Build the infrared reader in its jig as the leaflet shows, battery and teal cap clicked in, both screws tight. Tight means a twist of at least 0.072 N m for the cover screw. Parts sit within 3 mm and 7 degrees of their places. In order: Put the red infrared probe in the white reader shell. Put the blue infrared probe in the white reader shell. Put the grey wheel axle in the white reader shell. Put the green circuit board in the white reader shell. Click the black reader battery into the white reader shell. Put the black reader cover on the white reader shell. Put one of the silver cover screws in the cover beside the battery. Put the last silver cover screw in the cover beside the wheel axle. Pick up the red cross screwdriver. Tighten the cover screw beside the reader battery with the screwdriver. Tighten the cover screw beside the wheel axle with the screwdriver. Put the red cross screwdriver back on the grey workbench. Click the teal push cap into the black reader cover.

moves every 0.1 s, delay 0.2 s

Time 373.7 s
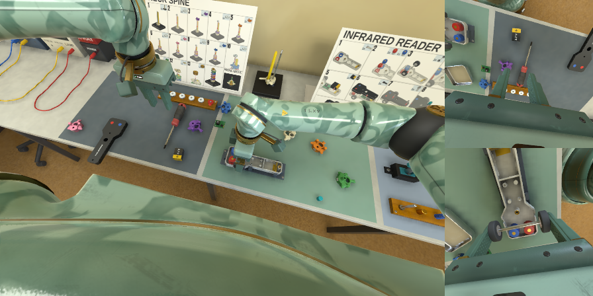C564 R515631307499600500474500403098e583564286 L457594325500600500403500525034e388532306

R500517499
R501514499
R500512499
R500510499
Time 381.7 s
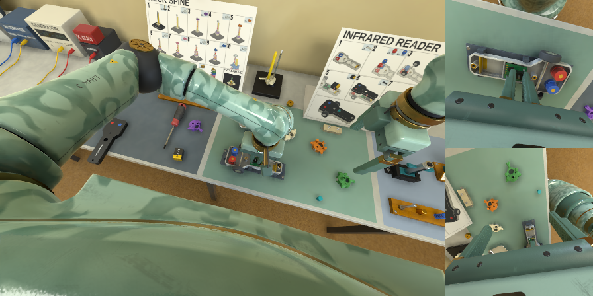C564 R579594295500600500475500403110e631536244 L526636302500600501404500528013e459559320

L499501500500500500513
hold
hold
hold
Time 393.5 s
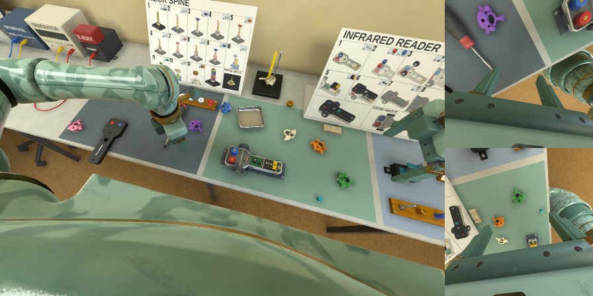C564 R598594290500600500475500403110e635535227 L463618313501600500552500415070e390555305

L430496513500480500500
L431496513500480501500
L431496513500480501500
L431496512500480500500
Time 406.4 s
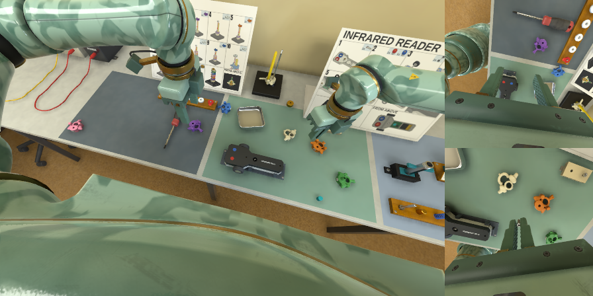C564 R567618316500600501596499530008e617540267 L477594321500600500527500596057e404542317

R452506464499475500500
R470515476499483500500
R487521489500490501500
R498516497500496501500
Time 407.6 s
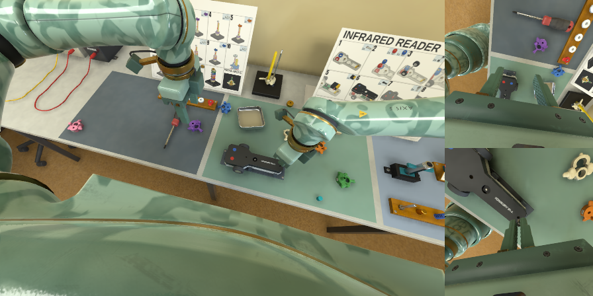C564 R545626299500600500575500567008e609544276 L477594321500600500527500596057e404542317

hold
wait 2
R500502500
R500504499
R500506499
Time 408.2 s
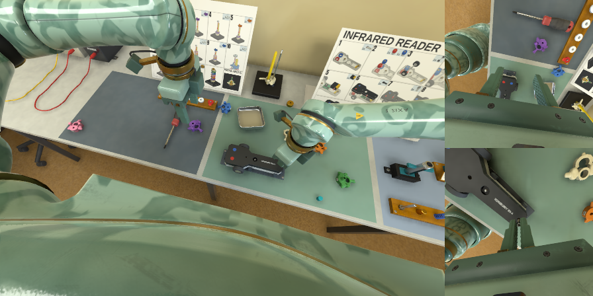C564 R545627299500600500575500567008e608545276 L477594321500600500527500596057e404542317

R500507499
R500508500
R499508499
R499505499
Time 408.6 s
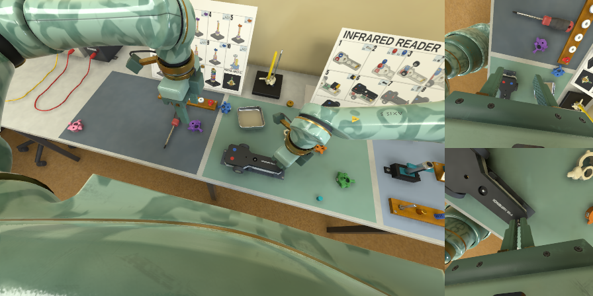C564 R545630299500600500575500567008e608546276 L477594321500600500527500596057e404542317

hold
hold
R500501500500525500500
R500501500500550500500
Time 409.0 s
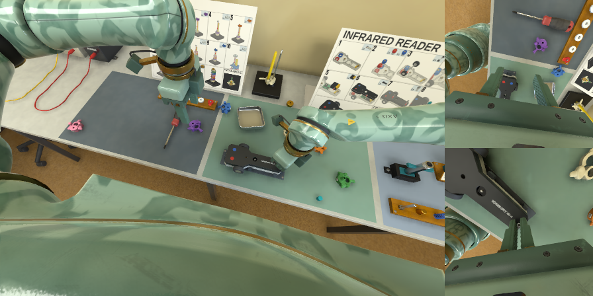C564 R545632299500600500575500567008e607547276 L477594321500600500527500596057e404542317

R500501500500562500500
R499501500500563500500
R499501499500562500500
R499501499501562500500
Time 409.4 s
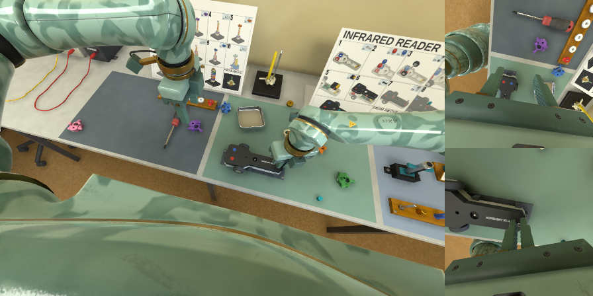C564 R546632299500600500600500505008e609552274 L477594321500600500527500596057e404542317

R499501499501562500500
R499501500500563500500e501524488
R498501500500563501500
R498501500501562500500
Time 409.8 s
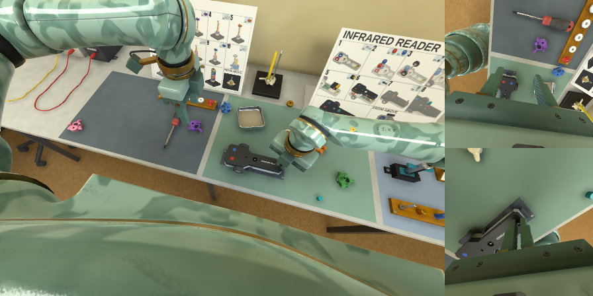C564 R546632299500600500566500425008e610559270 L477594321500600500527500596057e404542317

R498501500501562500500
R498501500501562501500e499511494
R498501500501563501500e500505497
R498501500500563500500e499502500
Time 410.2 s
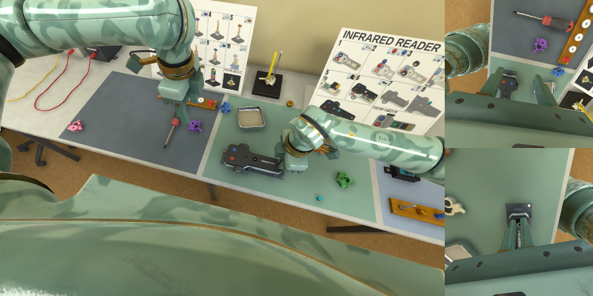C564 R546632299501600500483500401008e609568266 L477594321500600500527500596057e404542317

R498501500500563500500e499502500
R498501500501562500500e499501500
R498501500501562500500e499501500
R498501501500562500500e499501500
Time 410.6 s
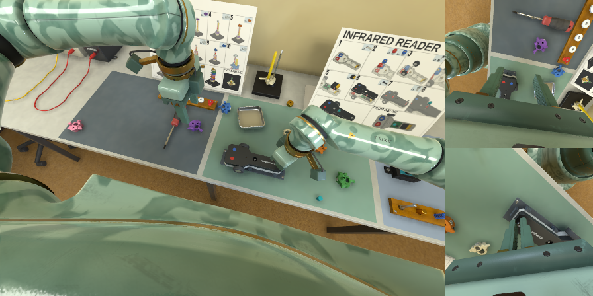C564 R546631298500600500412500452008e610569265 L477594321500600500527500596057e404542317

R498501501500562500500e499501500
R499501501501562500500e499502500
R499501501501562500500e499502500
R499501501500563500500e499502500
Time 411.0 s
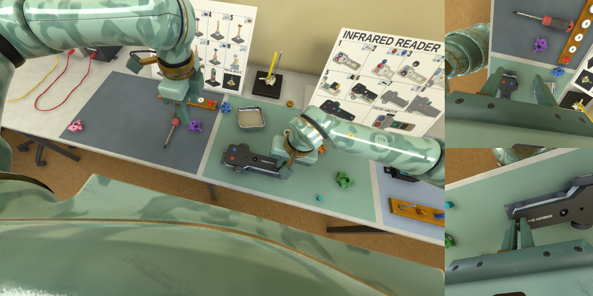C564 R545632299500600500408500538008e609569266 L477594321500600500527500596057e404542317

R499501501500563500500e499501500
R499501501500563500500e499501500
R499501500500563500500e500501500
R500501500500562500500
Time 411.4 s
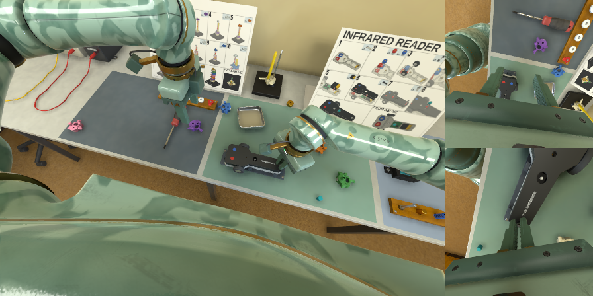C564 R545632299500600500473500596008e609569265 L477594321500600500527500596057e404542317

R500501500500562500500e497514493
R500501500500558500500
R499501500500537500500
R499501500500515500500
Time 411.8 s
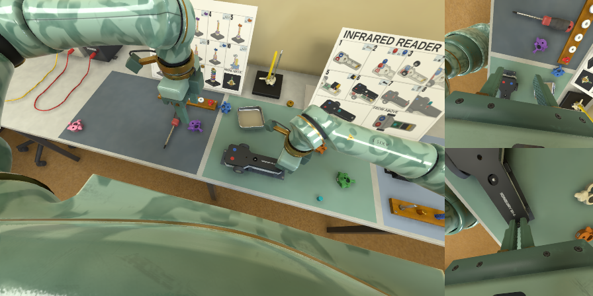C564 R545631299500600500558500582008e609572264 L477594321500600500527500596057e404542317

hold
hold
R499501499500500500512
hold
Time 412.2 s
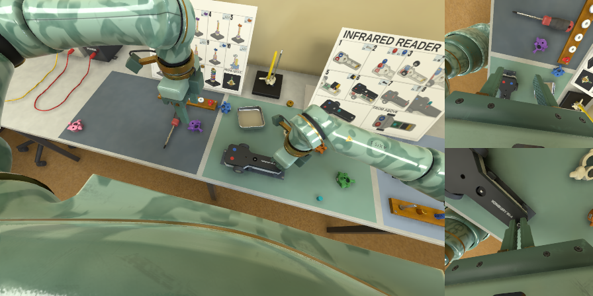C564 R545632299500600500575500567008e608575262 L477594321500600500527500596057e404542317

R500501500
hold
R500499500
R500495500
R500490500
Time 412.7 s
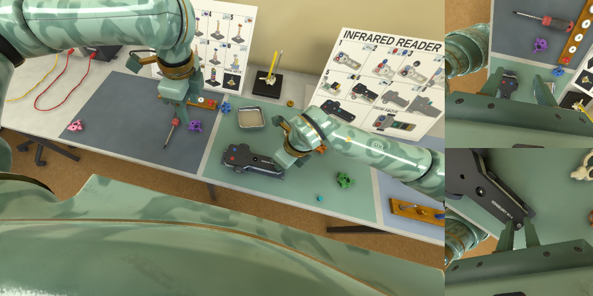C564 R545632299500600500575500567020e608575262 L477594321500600500527500596057e404542317

R500487500
R500485499500498500500
R502483500500486500500
R505484503500471500500
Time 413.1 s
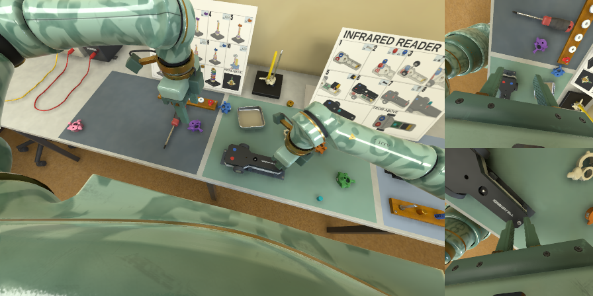C564 R545629299500600500575500567020e609573263 L477594321500600500527500596057e404542317

R513489508500457500500
R522494513500449500500
R527497517500445500500
R529497518500444500500
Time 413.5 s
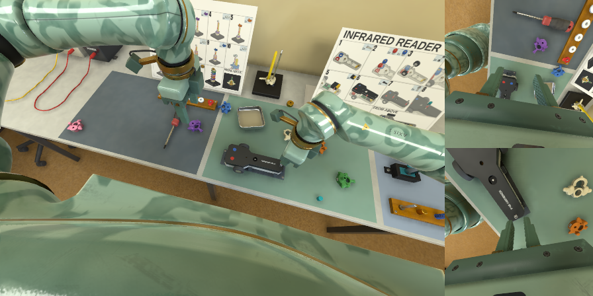C564 R548623300500600500545500589020e611566265 L477594321500600500527500596057e405542317

R529497517500444500500
R528497517500444500500
R528498517500443500500
R528498517500444500500
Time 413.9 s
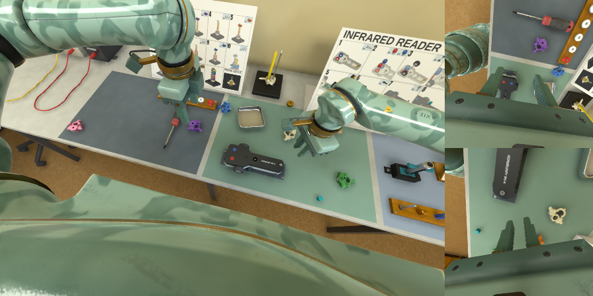C564 R559622308500600500467500595020e617556264 L477594321500600500527500596057e404542317

R528497517500444500500
R528497517500444500500
R529498517500443500500
R528498517500444501500
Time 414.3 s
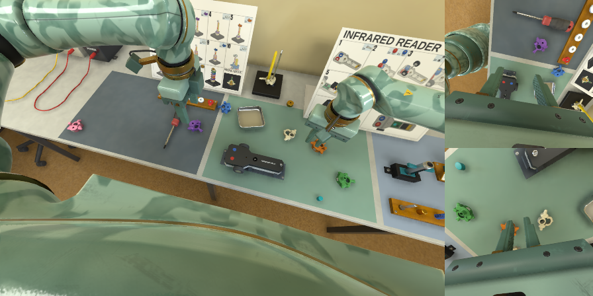C564 R571621315500600500409500541020e619549263 L477594321500600500527500596057e404542317

R528497517500444501500
R528497518501444500500
R528497517501444500500
R528498517500444500500
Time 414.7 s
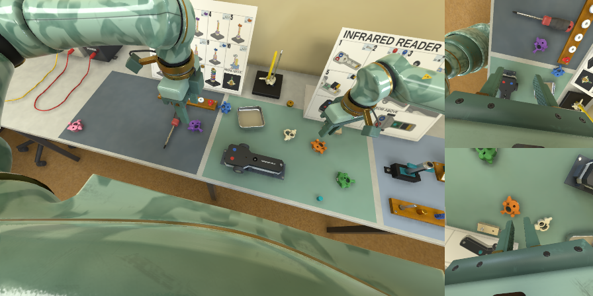C564 R583620322500600500407499462020e620543264 L477594321500600500527500596057e404542317

R528497517500444500500
R528498517500444500500
R529498517501443500500
R527500517501444500500
